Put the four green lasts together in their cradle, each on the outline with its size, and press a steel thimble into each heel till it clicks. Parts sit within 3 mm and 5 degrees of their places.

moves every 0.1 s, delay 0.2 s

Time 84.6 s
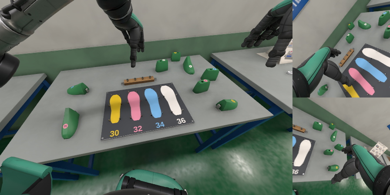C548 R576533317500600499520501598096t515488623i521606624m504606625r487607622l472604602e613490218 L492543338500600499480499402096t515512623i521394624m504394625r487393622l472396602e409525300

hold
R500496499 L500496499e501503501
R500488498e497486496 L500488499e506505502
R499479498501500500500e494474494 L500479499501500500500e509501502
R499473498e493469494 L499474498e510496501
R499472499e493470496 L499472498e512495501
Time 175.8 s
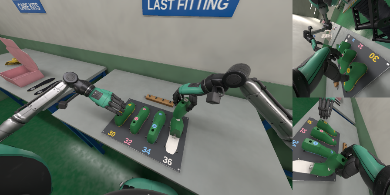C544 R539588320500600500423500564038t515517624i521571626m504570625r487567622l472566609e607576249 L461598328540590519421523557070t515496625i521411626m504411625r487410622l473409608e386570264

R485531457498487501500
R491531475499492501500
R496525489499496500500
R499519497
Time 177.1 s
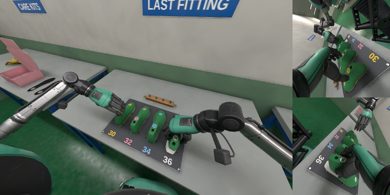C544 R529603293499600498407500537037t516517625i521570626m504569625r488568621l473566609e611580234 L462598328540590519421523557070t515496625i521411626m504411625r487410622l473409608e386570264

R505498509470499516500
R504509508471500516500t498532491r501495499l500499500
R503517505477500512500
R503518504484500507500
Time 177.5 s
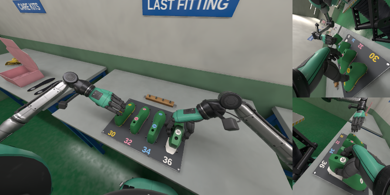C544 R530599295481592466407495537037t516517625i521570626m504569625r488568621l473565609e608582240 L461598328540590519421523557070t515496625i521411626m504411625r487410622l473409608e386570264

R503512505491501503500t495532491
R503506505
hold
hold
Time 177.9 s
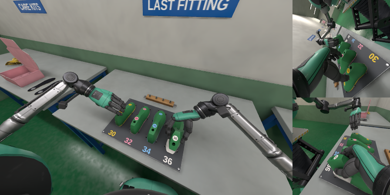C544 R530604295471579445408492538037t518517625i521569626m504569625r488568621l473567610e604586242 L462598328540590519421523557070t515496625i521411626m504411625r487410622l473409608e386570265

R504499505498500503500
R504496506495499507500
R505496507490498511500t494532491i499486496l499497499
R504497507486498515500
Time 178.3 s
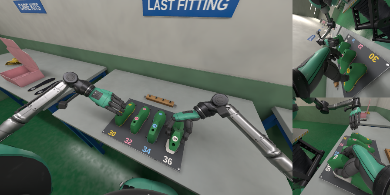C544 R530604295470578445408492538037t518517625i521569626m504569625r488568622l473567610e604586242 L462598328540590519421523557070t515496625i521411626m504411625r487410622l473409608e386570265

R504500507483499516500
R503504507480499515500
R503505507479499513500
R503506507478500511500t493532491l500498500
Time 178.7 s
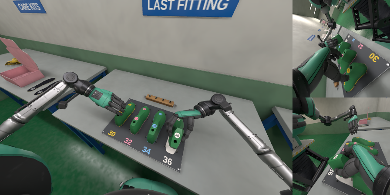C544 R531602296458560432410480538037t517517625i521569626m504569625r488568621l472566609e599588244 L462598328540590519421523557070t515496625i521411626m504411625r487410622l473409608e386570264

R503508506478501507500
R503511506480501504500
R503512505484501502500
R502511505489501501500
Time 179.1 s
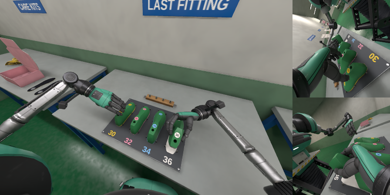C544 R531602297451530418413478544037t517517625i521569626m504569625r488568622l472566609e594592247 L462598328540590519421523557070t515496625i521411626m504411625r487410622l473409608e386570265

R503508504494501500500
hold
hold
R503504504498502500500
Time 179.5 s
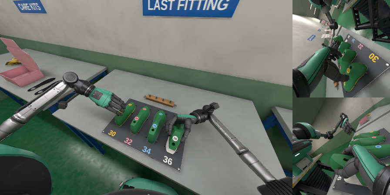C544 R531605297449516415414483548038t516517625i521569626m504569625r488569622l472566609e592593247 L462598328540590519421523557070t515496625i521411626m504411625r487410622l473409608e387570265

R504503504498506500500t494532490i500485495m500491497l502498500
R505503504498509500500
R506503504498511501500
R506504503498512501500
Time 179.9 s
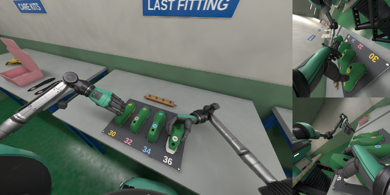C544 R531605297448517416415483549038t515517625i521569626m504569625r488568622l472566609e592593246 L462598328540590519421523557070t515496625i521411626m504411625r487410622l473409608e387570265

R506504503498513501500
R507504503498513501500t497532491l501497499
R508504503498514501500e510500479
R502500501500498500500t505533491i499485495r499495499l500498499e499499503
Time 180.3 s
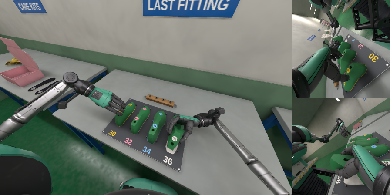C544 R531605297438517424422481560038t513517624i521569626m504570625r488570622l473569610e595594239 L462598328540590519421523557070t515496625i521411626m504411625r487410622l473409608e387570265

R502501501499494499500
hold
hold
hold
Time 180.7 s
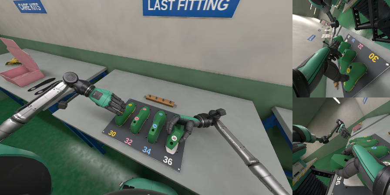C544 R530604297436518425423479560038t514517624i521569625m504569625r487570622l472569609e594595239 L462598328540590519421523557070t515496625i521411626m504411625r487410622l473409608e386570264

Rt501532491i500483495r501494498
R503500501
R503499501
R503498501t500532491i499484495r500495499l501498500
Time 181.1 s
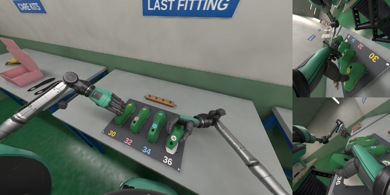C544 R530605297436517426424480561037t515517624i521569625m504570625r487570622l472569609e594595238 L462598328540590519421523557070t515496625i521411626m504411625r487410622l473409608e387570264

R502497501
R502497501
hold
hold
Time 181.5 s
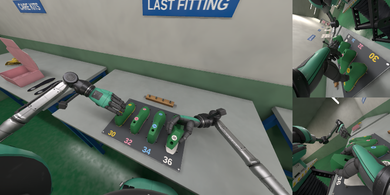C544 R530604297435517426424480562037t513517624i521569625m504570625r488570622l472570609e594595238 L462598328540590519421523557070t515496625i521411626m504411625r487410622l473409608e386570264

hold
R501499501500503500500
R502499500500506500500
R503499500500509501500t500532491l502498500
R503500500500510501500
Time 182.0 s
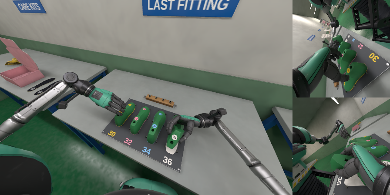C544 R530603297434517426425480563037t513517624i521569625m504570625r487570622l472569609e595595237 L462598328540590519421523557070t515496625i521411626m504411625r487410622l473409608e386570264

R503500499500511501500
R503501499500512501500
R503502499500512501500
R504502499500512501500
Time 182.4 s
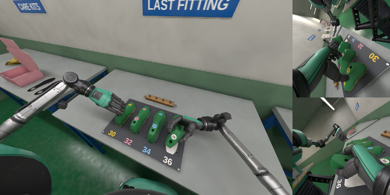C544 R530603297425516435433478571037t513517624i521569625m504570625r487570622l473570609e596595231 L462598328540590519421523557070t515496625i521411626m504411625r487410622l473409608e387570264

R504503499499513501500i500485496l500499500
R501500500500500500500
hold
hold
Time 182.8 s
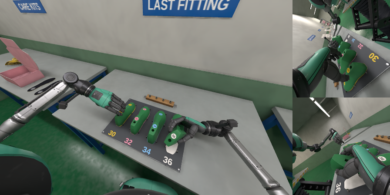C544 R530603298417517446444475579037t512517624i521568625m504570625r487570622l474570609e597596223 L462598328540590519421523557070t515496625i521411626m504411625r487410622l473409608e387570264

hold
hold
hold
R501498500
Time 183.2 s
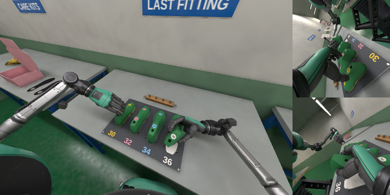C544 R530603297419517444441475577037t512517624i521569625m504570625r487570622l473571609e597596225 L462598328540590519421523557070t515496625i521411626m504411625r487410622l473409608e386570264

R501497500
R501496500
R500496500
hold
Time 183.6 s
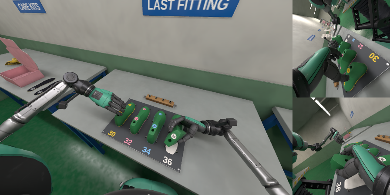C544 R530602297419517444442476577037t512517624i521568625m504570625r487570622l473571609e597596225 L462598328540590519421523557070t515496625i521411626m504411625r487410622l473409608e386570264

hold
Ri499486496r501494498l499498500
R500499500
hold
hold
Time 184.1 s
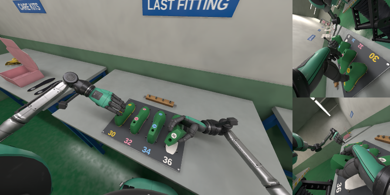C544 R530601297419517444442476578037t512517624i521568625m504570625r488570622l473571609e597596225 L461598328540590519421523557070t515496625i521411626m504411625r487410622l473409608e386570264

R500498500
hold
hold
R500499499
hold
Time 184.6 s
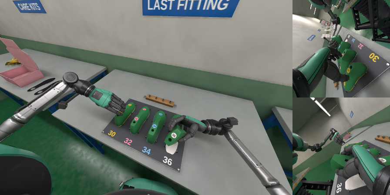C544 R530601297419516444442476578037t512517624i521569625m504570625r488570622l472570609e597596225 L461598328540590519421523557070t515496625i521411626m504411625r487410622l473409608e386570264

hold
R501500500500501500500
R501500499500504501500
R501500499500508501500
R501500498500510501500
R501500498501511501500
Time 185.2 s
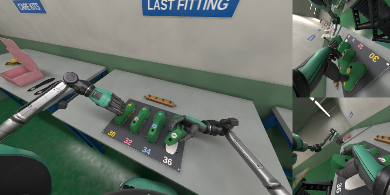C544 R530601297417516446444476579037t512517624i521569625m504570625r488570622l472570609e597596223 L461598328540590519421523557070t515496625i521411626m504411625r487410622l473409608e386570264

R501500498501511501500
R501500498500511501500
R501500498500511502500
R501500498500512502500
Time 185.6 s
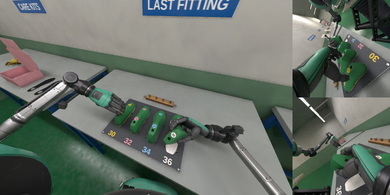C544 R530601297410516460457474586037t512517624i521569625m504570625r488570622l472571609e597596215 L461598328540590519421523557070t515496625i521411626m504411625r487410622l473409608e386570264

R501501498500512501500
R502502498500511501500
R502502499500511502500
R502502499499512502500e494498479
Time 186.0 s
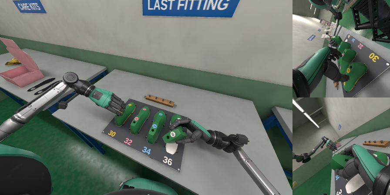C544 R530601297404514475471472592037t512517624i521569625m504570625r488571622l473571609e595596206 L462598328540590519421523557070t515496625i521411626m504411625r487410622l473409608e386570264

R501502498499512502500r501495499l496497500
R502503498499512502500
R501504497499512502500
R500499500499497500500
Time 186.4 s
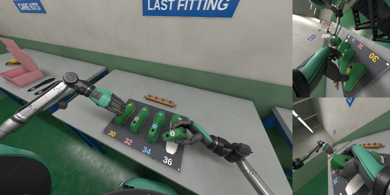C544 R530601298401513490486470594037t512517624i521569625m504570625r488571622l474571609e593596198 L462598328540590519421523557070t515496625i521411626m504411625r487410622l473409608e386571264

hold
hold
R501500500499500501500l498496500
hold
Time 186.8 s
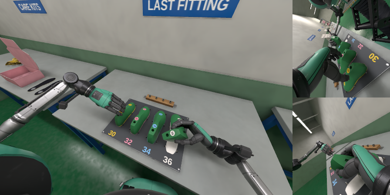C544 R530600298401514491487469594037t512517624i521569625m504570625r488571622l472571609e592596198 L462598328540590519421523557070t515496625i521411626m504411625r487410622l473409608e386571264

hold
R500499500
R500497500r500494498l500495500
R500496500
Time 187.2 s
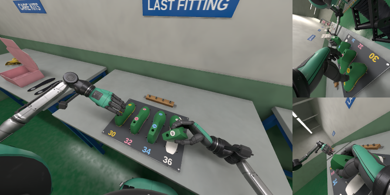C544 R530600298401514491487469594037t512517624i521569625m504570625r488571622l471570609e592596198 L462598328540590519421523557070t515496625i521411626m504411625r488410622l473409608e386571264

R500496500
R500497500
hold
Rr500495499l501496499
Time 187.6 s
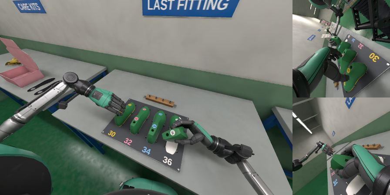C544 R530599298401513491487470594037t512517624i521569625m504570625r488570622l471569610e592595198 L461598328540590519421523557070t515496625i521411626m504411625r488410622l473409608e386570264

hold
hold
R500499499500503501500
R500500499500507501500
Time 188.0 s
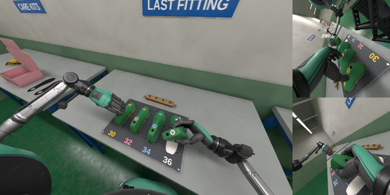C544 R530599298401513491487470594037t512517624i521569625m504570625r488570622l471569609e593595198 L461598328540590519421523557070t515496625i521411626m504411625r487410622l473409608e386570264

R500500498501509501500
R500500498501510501500
R500500498501511501500t500533491r501495499l502497500
R500500498501511501500
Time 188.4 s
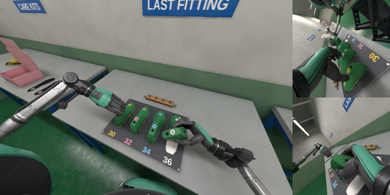C544 R530599298401512499495469595037t512517624i521569625m504570625r488570622l471569609e590596194 L461598328540590519421523557070t515496625i521411626m504411625r488410622l473409608e386570264

R500500498501511501500
R500500498501511501500
R499500498501511501500
R499501498501511501500
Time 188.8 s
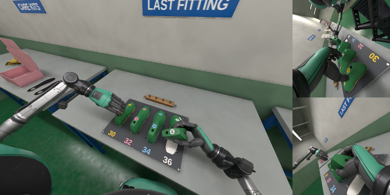C544 R530599298402511515511468594037t512517624i521568625m504570625r488570622l472569610e583595186 L461598328540590519421523557070t515496625i521411626m504411625r488410622l473409608e386571264

R500501498501511501500e479498485
R500501498501511501500
R500501498501511501500
R500501498501511501500i500487497l500497499
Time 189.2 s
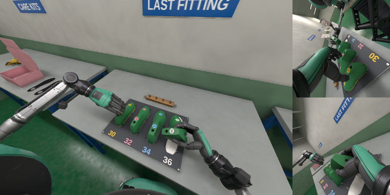C544 R530599298405509530526466591037t512517624i521568625m504570625r488571622l473570610e575595179 L462598328540590519421523557070t515496625i521411626m504411625r488410622l473409608e386571264

R501501498500511501500
R501501498500511502500e476495488
R500501498501511501500l498497500e478494490
R500502499501511501500
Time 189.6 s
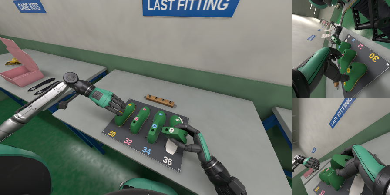C544 R530599298410508543538465586037t512517624i521568625m504570625r488571622l474571609e563594174 L462598328540590519421523557070t515496625i521411626m504411625r488410622l473409608e386571264

R500502499501512501500
R501503499501512501500e464492493
R501503498500511501500e470491494
R501500500500500500500l497496500e501500500
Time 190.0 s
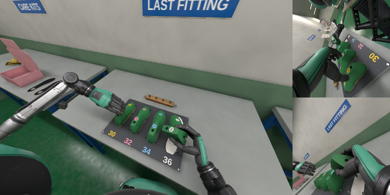C544 R530599298418506556551464578037t512517624i521568625m504570625r488571622l474572609e551592171 L462598328540590519421523557070t515496625i521411626m504411625r487410622l473409608e386571264

Re512504502
R502500501
hold
hold
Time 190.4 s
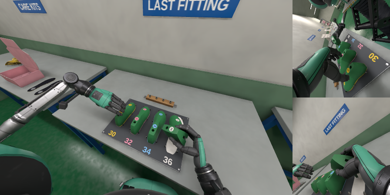C544 R530599298421505562556463574037t512517624i521568625m504570625r488571622l473571609e548591170 L462598328540590519421523557070t515496625i521411626m504411625r487410622l473409608e387571264

hold
R501499500t502533491l496496500
R501497500e507499499
R501496500e511500499
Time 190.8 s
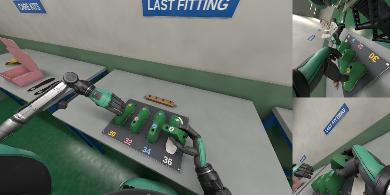C544 R530599298421505562556463574037t512517624i521568625m504570625r488571622l473571609e548591170 L462598328540590519421523557070t515496625i521411626m504411625r488410622l473409608e387570264

R500496500l498495499e510500499
Re505500499
hold
hold
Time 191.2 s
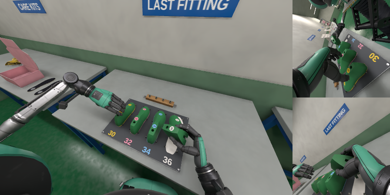C544 R530598298421505562556463574037t512517624i521568625m504570625r488571622l471570609e551591170 L461598328540590519421523557070t515496625i521411626m504411625r488410622l473409608e386571264

R501494500499496500500
R501488501498492499500l501496500
R502484502496489498500
R502483502496487498500
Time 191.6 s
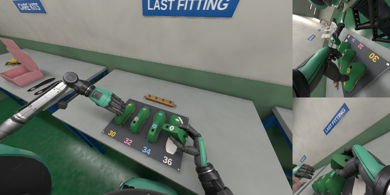C544 R530597298420505560555464576037t512517624i521568625m504569625r488570622l471569609e554591170 L462598328540590519421523557070t515496625i521411626m504411625r487410622l473409608e386570264

R501482502496485498500
R501480502495483497500
R501480503494481497500
R502481503494481497500
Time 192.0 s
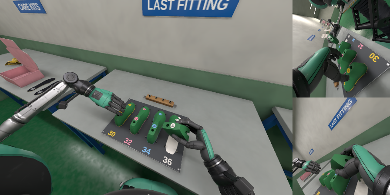C544 R530591298411510544539467586037t512517624i521568625m504569625r488570622l471569609e579590175 L461598328540590519421523557070t515496625i521411626m504411625r488410622l473409608e386571264

R505483504494481497500
R508485504494480497500e543471538
R513489504494480497500e532475534
R519492505495481497500e522481530
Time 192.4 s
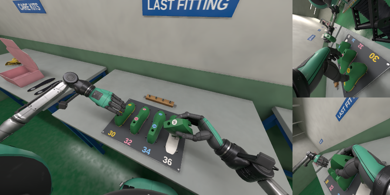C544 R531584298403517517513474596037t512517624i521568625m504569625r488570622l471569609e607579190 L461598328540590519421523557070t515496625i521411626m504411625r488410622l473409608e386570264

R524496505495483497500
R528498506495485497500t500533491l502496499
R532498505496487498500e503501518
R535499505497489498500e499506515
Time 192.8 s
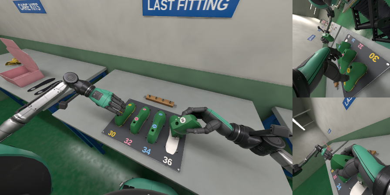C544 R538581299403521489485482597037t512517624i521568625m504569625r488570622l471569609e617571203 L461598328540590519421523557070t515496625i521411626m504411625r488410622l473409608e386571264

R536501505498492499500l501498500e500503512
R537503505498495499500e501500510
R538508504499497499500e500501507
R537513504e499503506
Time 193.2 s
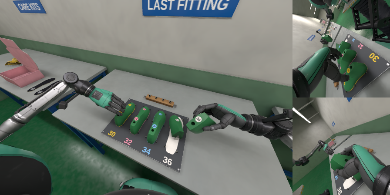C544 R551581301406523474470487595037t512517624i521568625m504569625r488570622l472569609e618571209 L461598328540590519421523557070t515496625i521411626m504411625r488410622l473409608e386570264

R536518504e498505506
R534523503e497507508
R530526503e495509509
R527527503e495510511
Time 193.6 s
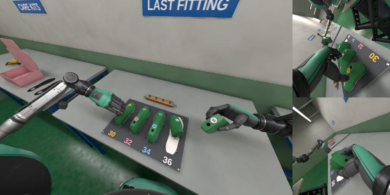C544 R566585302407523470467488594037t512517624i521568625m504570625r488570622l472570609e618572212 L461598328540590519421523557070t515496625i521411626m504411625r488410622l473409608e386571264

R523527502e494510512
R518527502e494509511
R511523501
R507520500
